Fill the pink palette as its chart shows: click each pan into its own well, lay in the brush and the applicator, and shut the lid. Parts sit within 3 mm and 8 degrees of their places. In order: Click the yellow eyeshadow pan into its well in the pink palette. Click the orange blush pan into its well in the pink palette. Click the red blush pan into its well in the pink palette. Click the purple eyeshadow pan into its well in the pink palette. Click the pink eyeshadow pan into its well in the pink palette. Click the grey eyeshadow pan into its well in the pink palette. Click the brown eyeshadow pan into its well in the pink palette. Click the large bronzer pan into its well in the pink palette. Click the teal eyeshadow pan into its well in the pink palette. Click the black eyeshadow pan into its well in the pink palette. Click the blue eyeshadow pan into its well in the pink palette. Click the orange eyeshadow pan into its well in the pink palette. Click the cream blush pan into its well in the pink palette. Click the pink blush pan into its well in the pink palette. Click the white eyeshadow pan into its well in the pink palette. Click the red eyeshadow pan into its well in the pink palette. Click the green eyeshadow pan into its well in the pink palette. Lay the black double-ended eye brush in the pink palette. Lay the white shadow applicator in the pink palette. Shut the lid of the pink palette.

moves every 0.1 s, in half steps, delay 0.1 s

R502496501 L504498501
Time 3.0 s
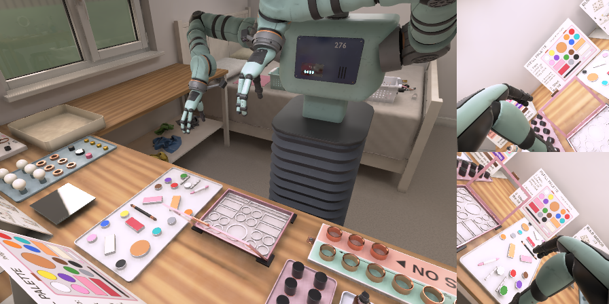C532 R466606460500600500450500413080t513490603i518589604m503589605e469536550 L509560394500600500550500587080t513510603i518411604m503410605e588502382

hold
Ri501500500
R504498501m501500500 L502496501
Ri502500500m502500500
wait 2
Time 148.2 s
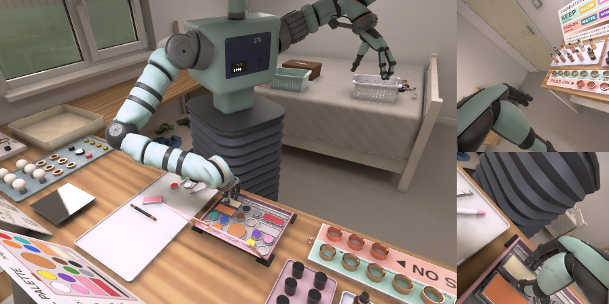C532 R495654418500600499553500585021t512522604i520554606m506556605e419591419 L596560440500600500447500585080t513510603i518411604m503410605e627508522

Rt500504500
Rt500504500
Ri500498499m500498499
R499498502t500501500i500500499m499500500
R499502502i500501500
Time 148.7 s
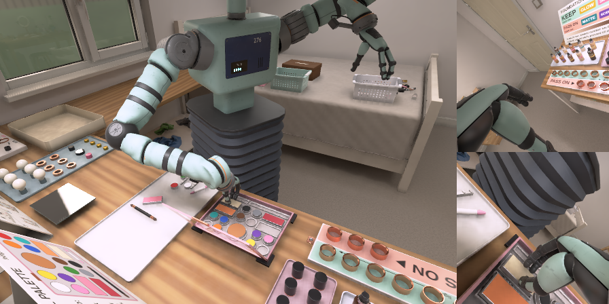C532 R495654418500600499553500585012t513526604i520551605m506552605e419591419 L596560440500600500447500585080t513510603i518411604m503410605e627508522

R499506502m500501500
R499508502
R499508502
R499506502
hold
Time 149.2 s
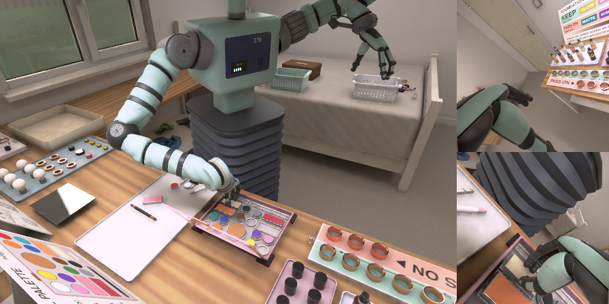C532 R495655418500600500553500585013t513526604i520551605m506552605e419591420 L596560441500600500447500585080t513510603i518411604m503410605e627508522

hold
hold
R490492501500498500500t500494500i500509500m500507500
R480478501500496500500t500488500i501516500m500514500
R466466504500492500500t500488500i500514500
R450464508500486500500i500507500m500508500
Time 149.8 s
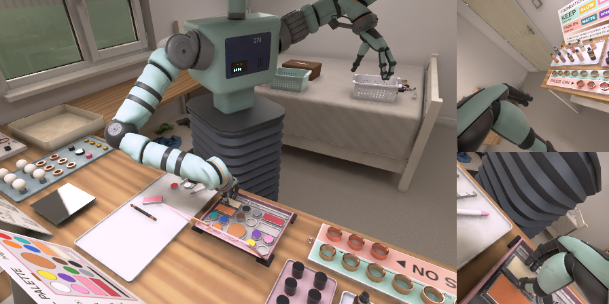C532 R492653418500600500551500586029t512519604i520561605m506561605e416588419 L596560440500600500448500585080t513510603i518411604m503410605e627508522

R429480511500480500500m500502500
R414500511500476500500
R407508511502474501500
R407508511501474503500
R408504509499474502500
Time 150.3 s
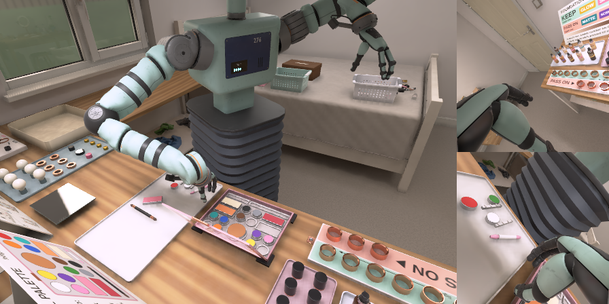C532 R470651420500600500533500595039t512514604i520565605m506565605e404575422 L596560441500600500447500585080t513510603i518411604m503410605e627508522

R408500509500474500500
R405496510500474500500
R407494511501474503500
R407494511501472503500
R410492510499474502500
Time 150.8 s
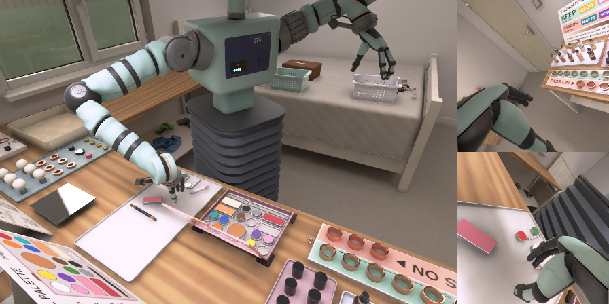C532 R444651423500600500508500600039t512514604i520565605m506565605e395560425 L596560440500600500448500585080t513510603i518411604m503410605e627508522

R422492509500478500500
R437494509502482501500
R455496507501488503500
R469496504499492502500
R483496504
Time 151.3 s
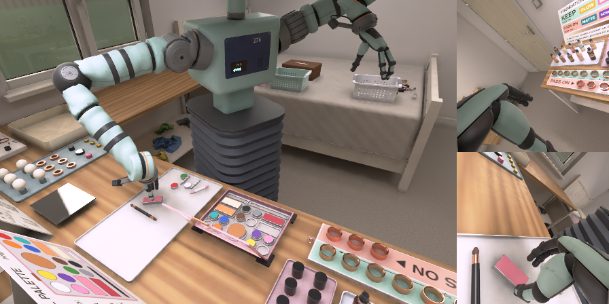C532 R427650425500600500491500600039t512514604i520565605m506565605e393551427 L596560440500600500447500585080t513510603i518411604m503410605e627508522

R496496502500498500500
hold
hold
R502518504499502502500
R503536502
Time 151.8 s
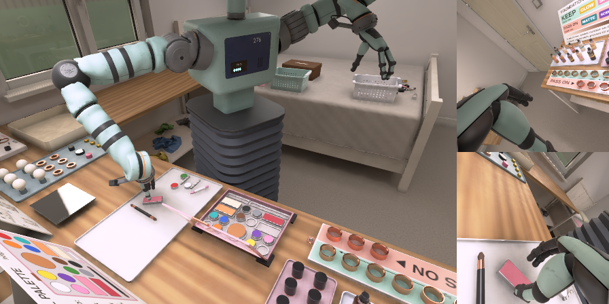C532 R426650425500600500490500599039t512514604i520565605m506565605e393552427 L596560440500600500448500585080t513510603i518411604m503410605e627508522

R503534502
R501524503
R501512503
hold
hold
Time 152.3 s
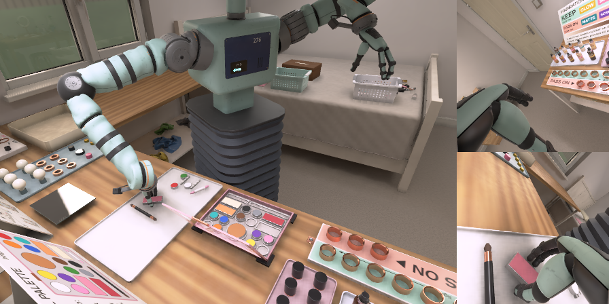C532 R426658425500600500490500600039t512514604i520565605m506565605e393558427 L595560440500600500448500585080t513510603i518411604m503410605e627508522

Rt500503500i500497500m500498500
Rt500509500i500492500m500492500
Rt500512500i500488500m500489500
Rt500503500i500496500m500497500
Rt501504499i500499499m500499499
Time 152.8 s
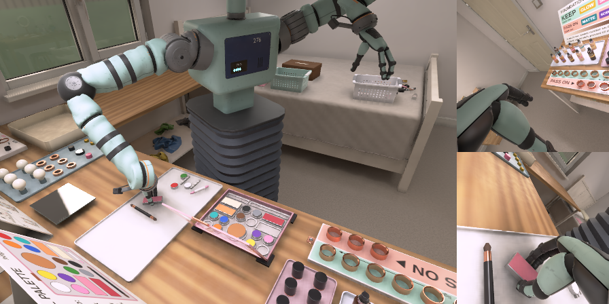C532 R426658425500600500490500600025t512520605i520558606m506558605e393558427 L596560440500600500447500585080t513510603i518411604m503410605e627508522

Rt501509498i499498499m500498499
Rt501512497i499496499m499496499
Ri499495499
Rt501510498i499493499m500494499
Rm500494498
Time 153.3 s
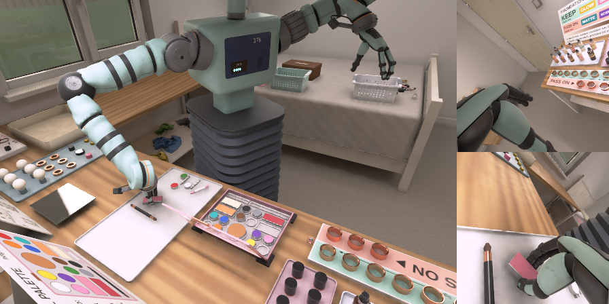C532 R426658425500600500490500600024t513523604i520559605m505559605e393558427 L596560440500600500448500585080t513510603i518411604m503410605e627508522

hold
Rt501511497
R504488501e498500503
R511478498500502500500
R523466494500506500500
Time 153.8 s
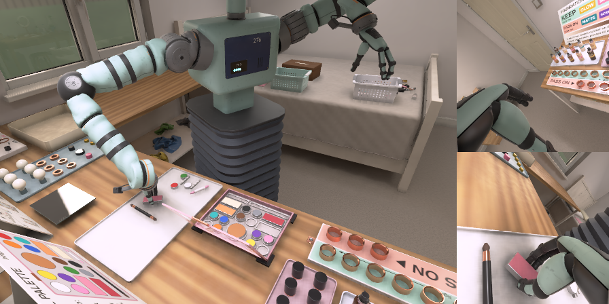C532 R427656425500600500491500600023t513522604i520558605m505558605e393558428 L595560440500600500448500585080t513510603i518411604m503410605e627508522

R537458491500508500500
R562462485500512500500
R582474480500518500500
R592492476500520500500
R593506475500520500500
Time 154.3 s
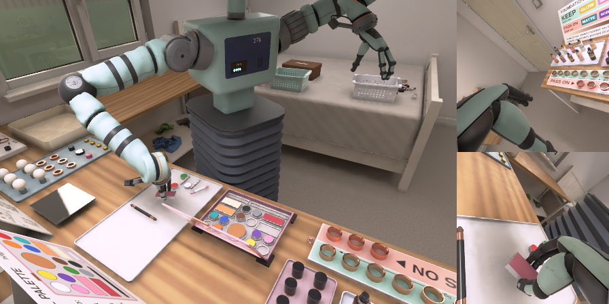C532 R445649419499600500504500600023t513522604i520558605m505558605e397562423 L596560440500600500447500585080t513510603i518411604m503410605e627508522

R593508475498520499500
R595508476498520499500
R595504476499518497500
R593500475499518497500t500511498
R593498475498520499500
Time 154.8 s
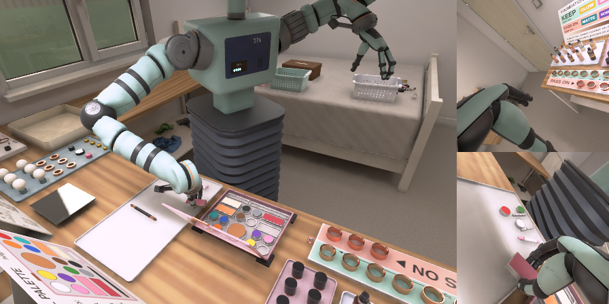C532 R471651411500600500522500598023t513522604i520558605m505558605e410578417 L596560440500600500447500585080t513510603i518411604m503410605e627508522

R592496472500520500500
R592496469498518499500
R591496466498518499500
R589496462498516499500
R587494461498516499500
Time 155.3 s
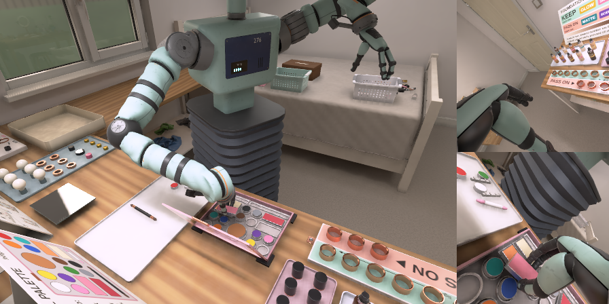C532 R496651402499600501539500592023t512522605i519558605m505558605e429587410 L596560440500600500447500585080t513510603i518411604m503410605e627508522

R589496462498516499500
R586498463498516499500
R574498467498514499500
R557500475498512499500
R541500481497508498500
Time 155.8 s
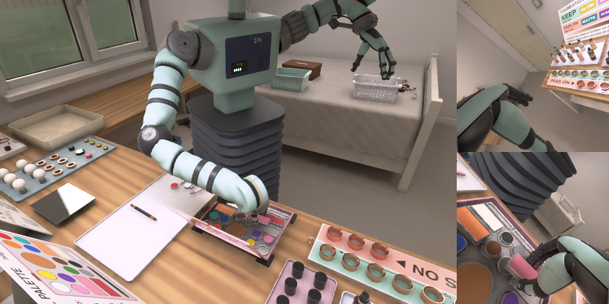C532 R518651392499600501551499586023t512522605i519558605m505558605e449589405 L596560440500600500447500585080t513510603i518411604m503410605e627508522

R526498489497506498500e529508502
R513498494
hold
hold
hold
R499506502
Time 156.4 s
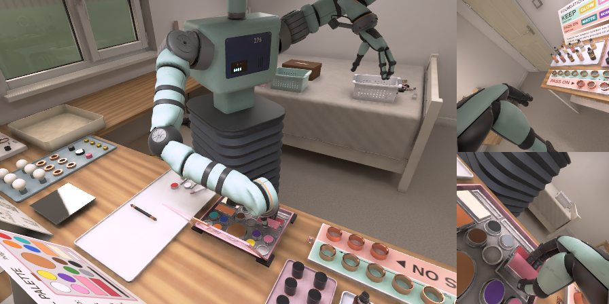C532 R522652390500600500553500585023t512522605i519558605m505558605e453590406 L596560441500600500447500585080t513510603i518411604m503410605e627508522

R499514502
R499516502
R499512502t500509498i500496499m500497499
Rt500503500i500499500m500499500
Rt500499500i500501500m500501500
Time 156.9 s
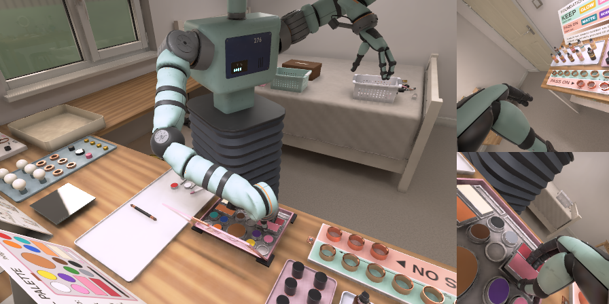C532 R522655390500600500553500585024t512522605i520558605m505558605e454591407 L596560441500600500447500585080t513510603i518411604m503410605e627508522

Rt500499500i500501500m500501500
Rt500498500i500502500m500502500
R499498502t500498500i500502500m500502500
hold
Rt501498500
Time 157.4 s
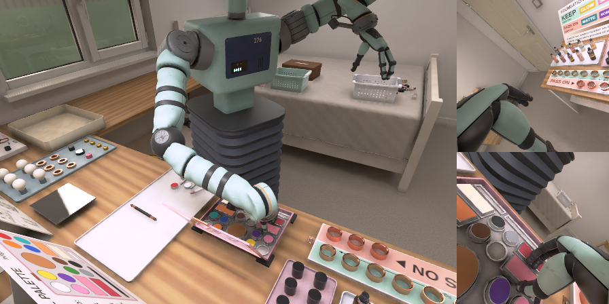C532 R522656390500600500553500585030t512518605i520561605m505561605e454591407 L596560441500600500447500585080t513510603i518411604m503410605e627508522

R499496502m500499500
R499490502m500499500
R499486502t501505500i500497500m500498500
R499488502t500507500i500495500m500495500
Ri500495500
Rt500506500i500494500m500495500
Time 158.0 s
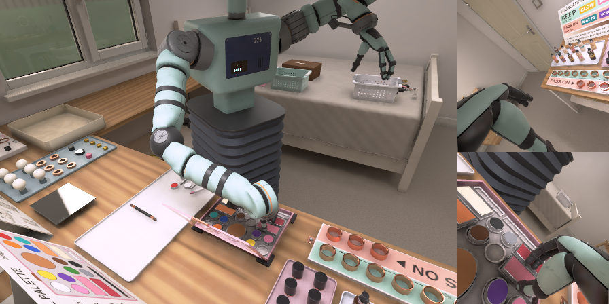C532 R522654390500600500553500585023t513522605i520558606m505558605e453591406 L596560441500600500448500585080t513510603i518411604m503410605e627508522

Ri500495500m500495500
Rt500504499i500498500m500499500
R499498502t500501500i500498500m500499500
R497502501m500499500
R497506501t500499500
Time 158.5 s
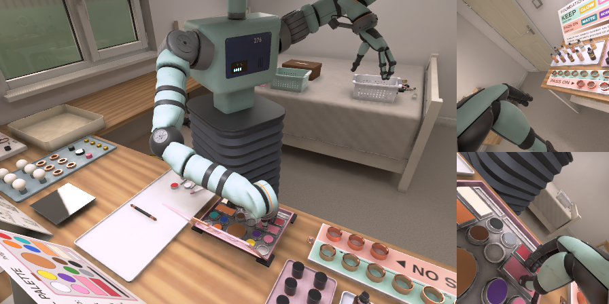C532 R522654390500600500553500585013t513527605i520553606m505554605e454591406 L596560441500600500447500585080t513510603i518411604m503410605e627508522

R499508502
R499508502
hold
R497504501i500501500
hold
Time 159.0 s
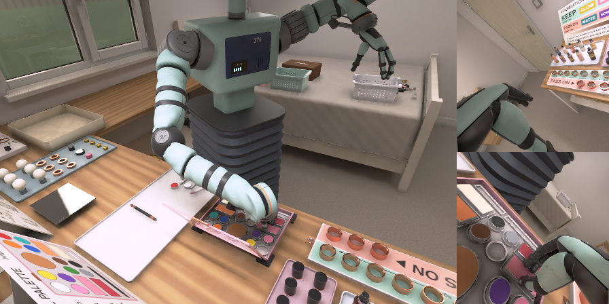C532 R522655390500600500553500585012t513527604i520551605m505552605e454591406 L596560441500600500447500585080t513510603i518411604m503410605e627508522

hold
R490490505t500494500i501508500m500506500
R481478514t500488500i501515500m500513500
R469466525t500488500i500514500m500513500
R453466536500498500500i500508500m500508500
